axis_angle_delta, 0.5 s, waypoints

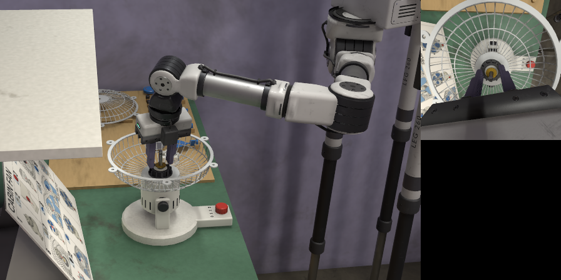R 752 -5 171, -3 -21 -98, -100 9 1, 34. Base. Camera 1358 1205 930, -46 -76 -46, -87 50 4

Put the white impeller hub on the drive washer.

position: 0.0 0.0 5.0
base: 0.0 0.0 0.0
